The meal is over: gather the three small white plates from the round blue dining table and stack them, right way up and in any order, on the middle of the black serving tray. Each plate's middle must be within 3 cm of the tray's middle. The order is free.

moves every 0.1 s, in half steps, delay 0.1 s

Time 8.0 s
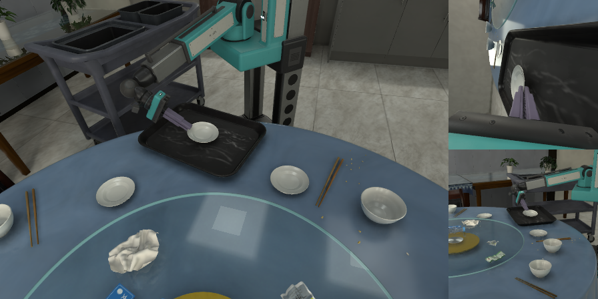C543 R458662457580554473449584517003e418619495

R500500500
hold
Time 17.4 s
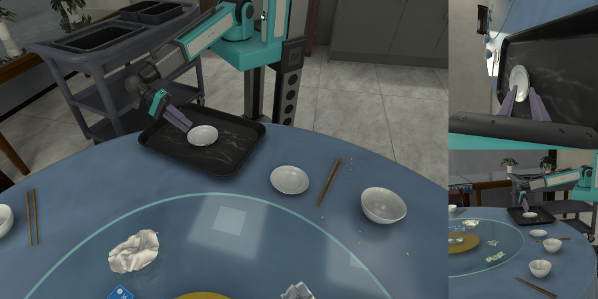C543 R457663459575554462452584524032e421620504

hold
R490490504
R487478504
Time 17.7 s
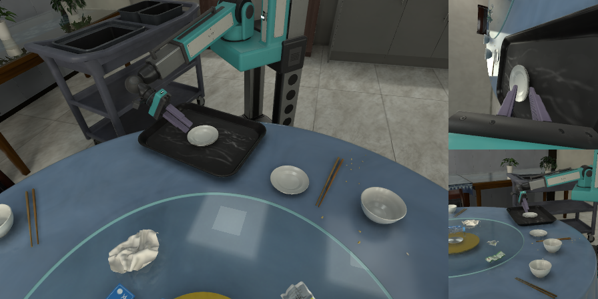C543 R457663460575554462452584524032e420619504

R513464485
R548456460
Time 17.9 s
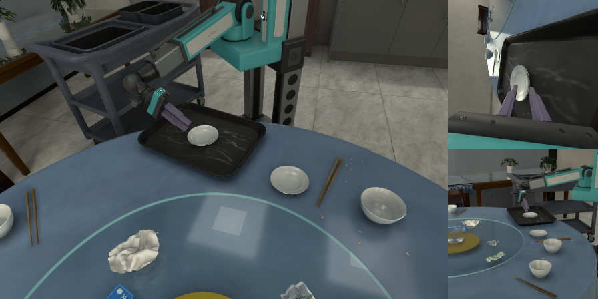C543 R455660460575554462452584524032e421616503

R571464444500502500500
R578478437
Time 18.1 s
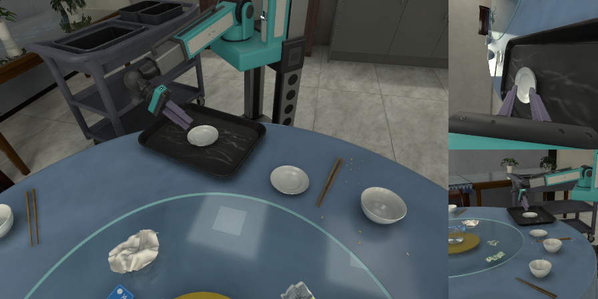C543 R462656455575554462452584525032e427613499

R581490435500502500500
R583494433
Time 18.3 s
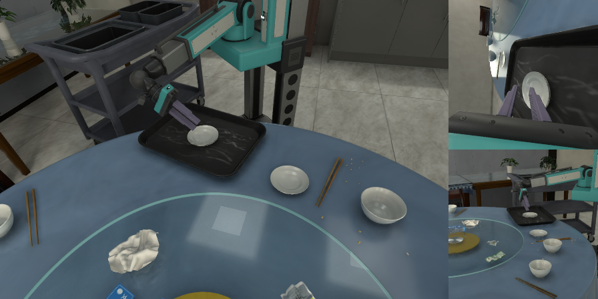C543 R470654448575554462452584525032e435611493

R584498435
R583498433500502500500
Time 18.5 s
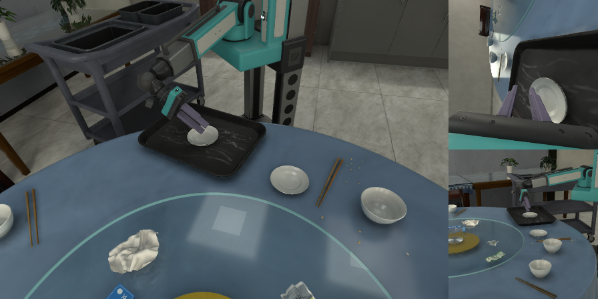C543 R479653441574555462451584525032e442611487

R583500433
R583500433499502501500
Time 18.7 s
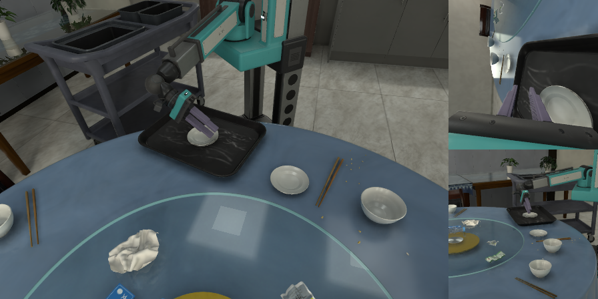C543 R488653434574555462451584526032e450611481

R583500433
R583500433500502500500
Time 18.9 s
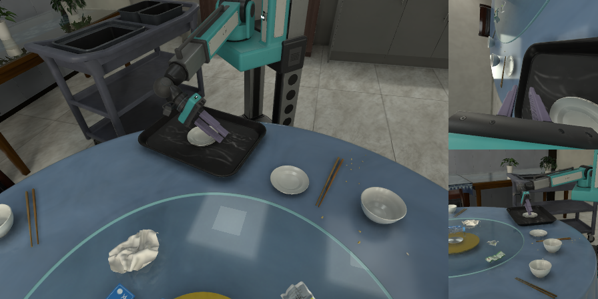C543 R497654426574555461451583526032e458611475

R583504433
R583508436500502500500
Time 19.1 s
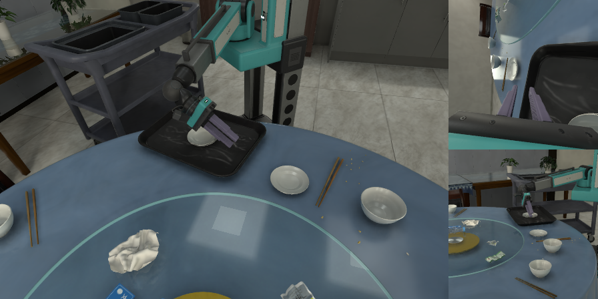C543 R506654419573556461451583526032e465611468

R583512436
R578518437
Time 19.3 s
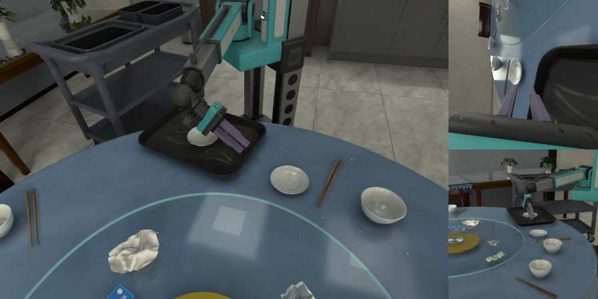C543 R515655413573556461451583527032e473612462

R567526445500502500500
R552530459
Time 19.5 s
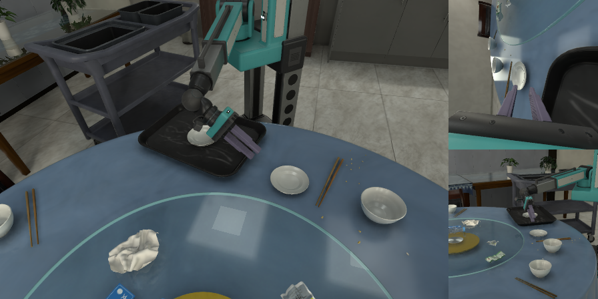C543 R524657406573556461451583527032e479615456

R532524476
R515516486
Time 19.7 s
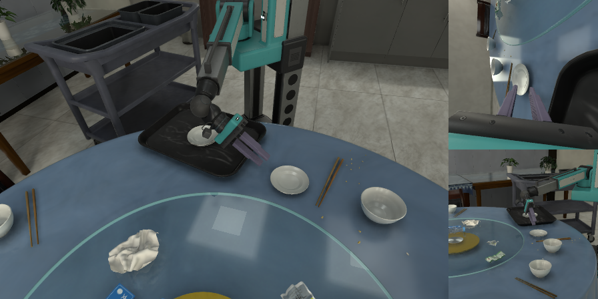C543 R529660402573556460451583527032e483617454

R506508495
hold
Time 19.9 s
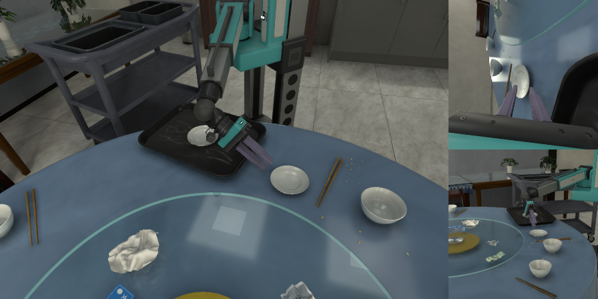C543 R530662401573556460451583527032e483618453

hold
hold
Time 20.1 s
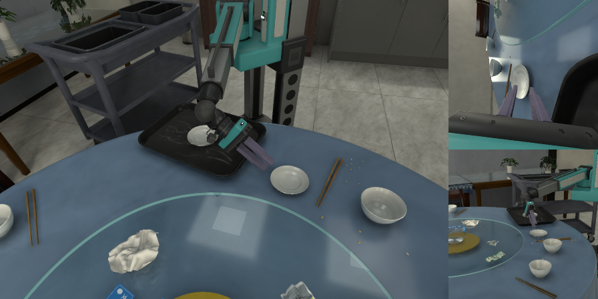C543 R530662401573556460451583527032e483618453

hold
R509512495
R517524489
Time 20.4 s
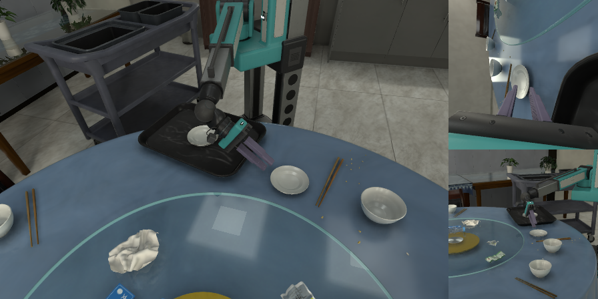C543 R530662401573556460451583527032e484619453

R526526487
R527518485
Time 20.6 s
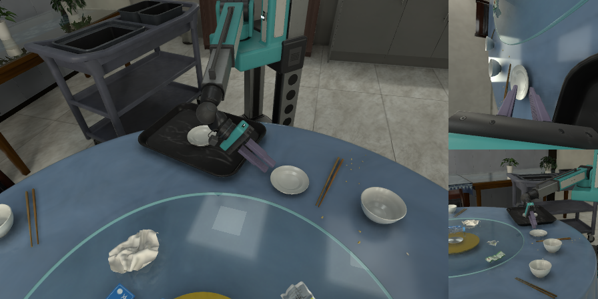C543 R532665399573556460451583527032e486622451

R524508488
R516502491
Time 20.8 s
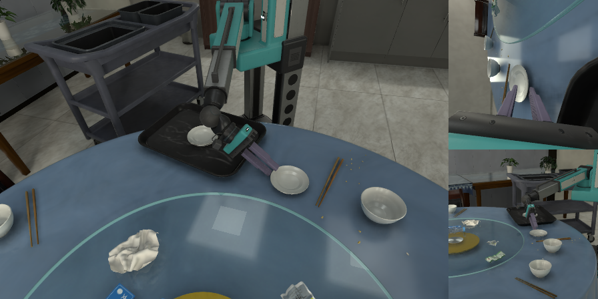C543 R536667398573556460451583527032e488623450

R509500495
hold
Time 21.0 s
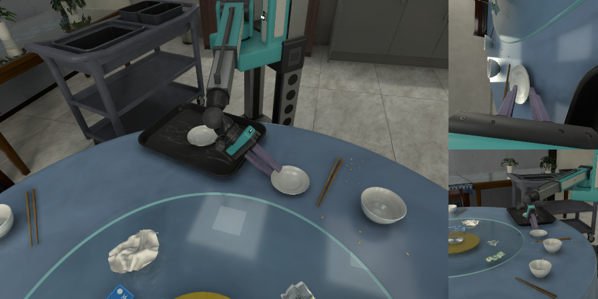C543 R537667397573556460451583527032e489623449

hold
R499498501500500500468
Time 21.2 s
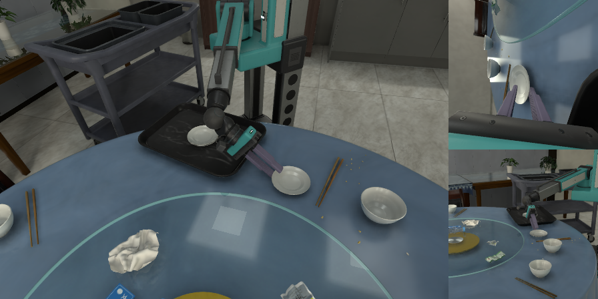C543 R537667397573556460451583527032e489623449

hold
R500500500
hold
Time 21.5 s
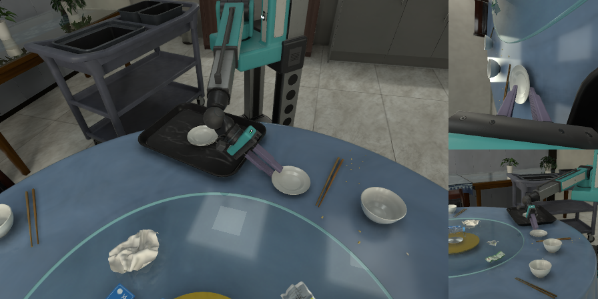C543 R537667397573556460451583527020e489622449

hold
hold
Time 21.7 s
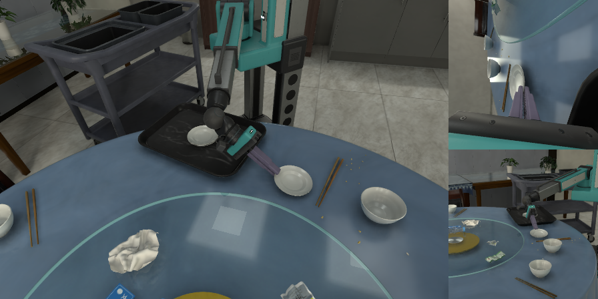C543 R537667397573556460451583527003e489623449

hold
hold
R487486510
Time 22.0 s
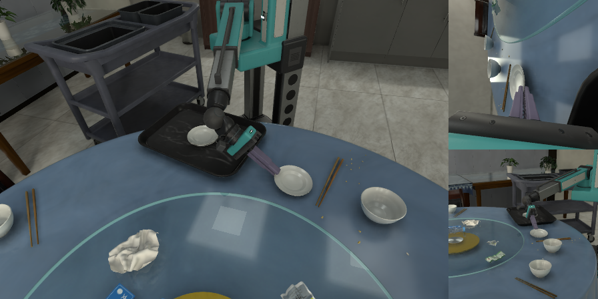C543 R537667397573556460452583527003e489623449

R471470522
R446458542
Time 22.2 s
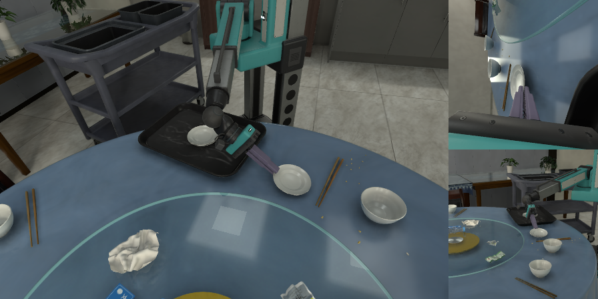C543 R534664399573556460451583527003e487620451

R427458557
R416466565499498499500
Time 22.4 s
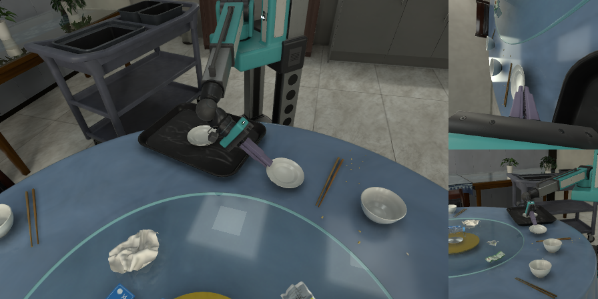C543 R527659405573556460451583527003e481616457

R412474569
R410482571
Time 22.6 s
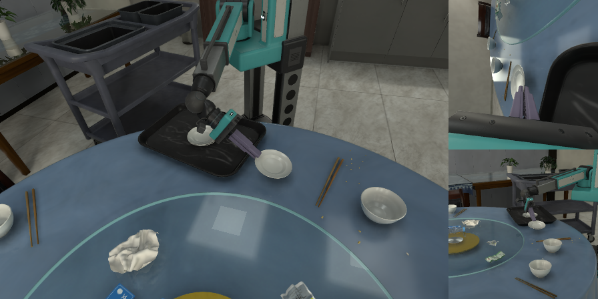C543 R517657412573555460451583526003e472614464

R410488571
R410492571500498500500
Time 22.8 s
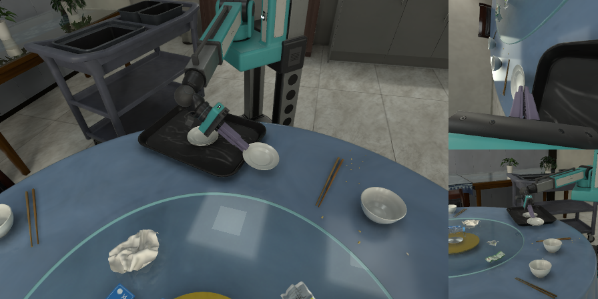C543 R508655420573555460451583526003e464612471

R410496571
R409498572499498499500
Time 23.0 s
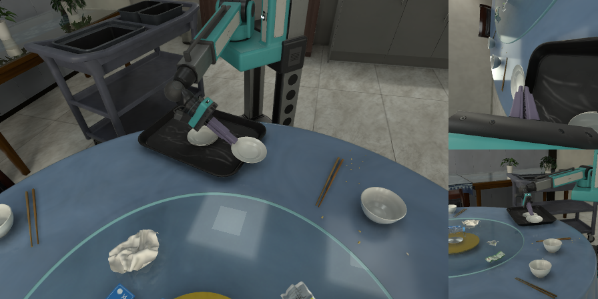C543 R498654428573555460451583526003e456612478

R409502572
R409504572501498499500
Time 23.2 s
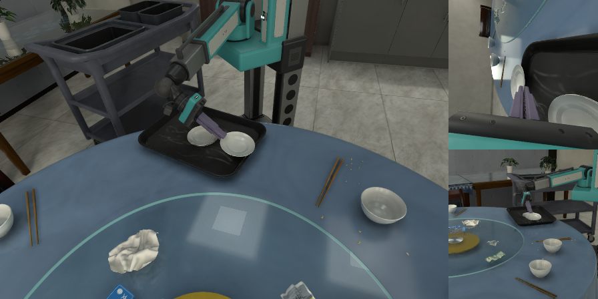C543 R488655435574554460452584525003e448612485

R410504571
R409506569500498500500
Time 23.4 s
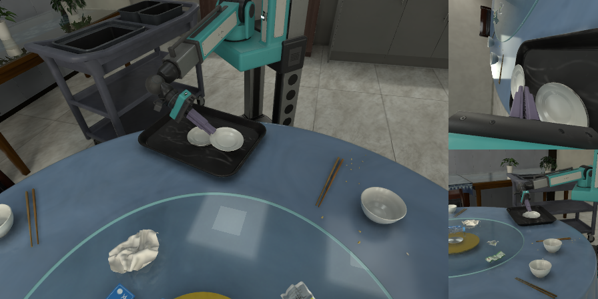C543 R479655443574554461452584525003e440613491

R410510568
R417514564500498500500
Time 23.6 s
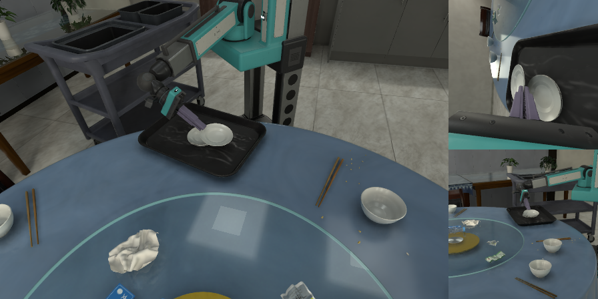C543 R469656450575554461452584525003e431614497

R430516554
R454512535
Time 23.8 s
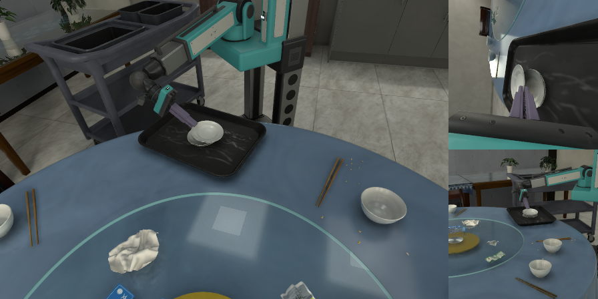C543 R461657457575554461452584524003e425615502

R474508519
R490504507
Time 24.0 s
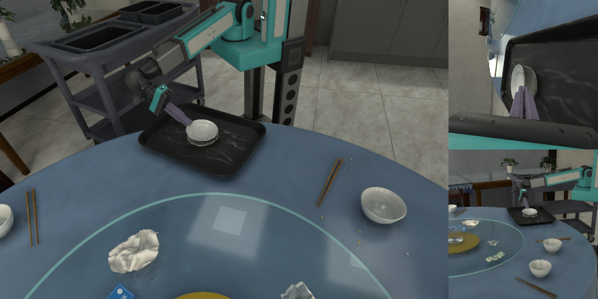C543 R458658459575554461452584524003e422616504

R497502503
hold
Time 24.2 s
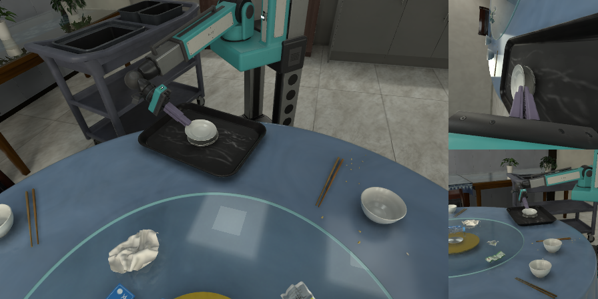C543 R458659459575554462452584525003e422616504

hold
R500508500
R501518501
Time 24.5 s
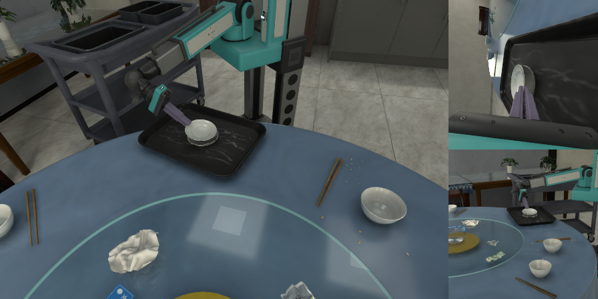C543 R458659459575554462452584525003e422616504

R501518501
R500512500500500500529
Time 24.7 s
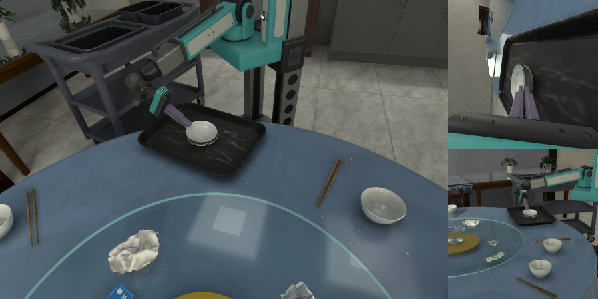C543 R458661459575554462452584524003e422618504

hold
hold
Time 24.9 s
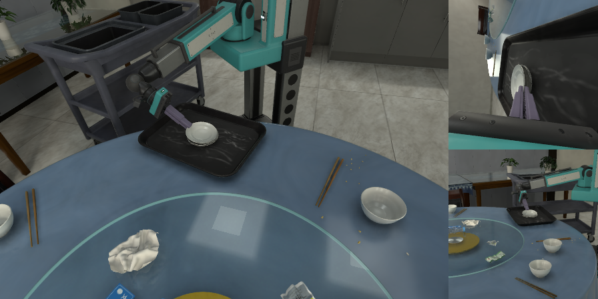C543 R458662459575554462452584524003e422619504

hold
hold
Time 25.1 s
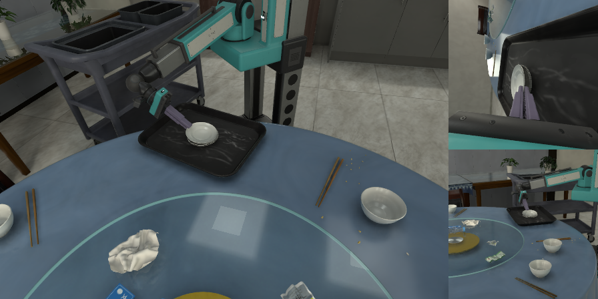C543 R458662459575554462452584524008e422619504

hold
hold
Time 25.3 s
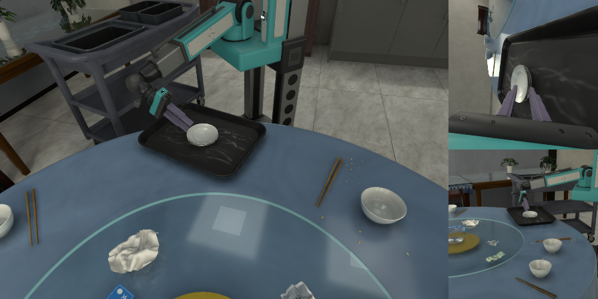C543 R458662459575554462452584524032e422619504

hold
R487498507
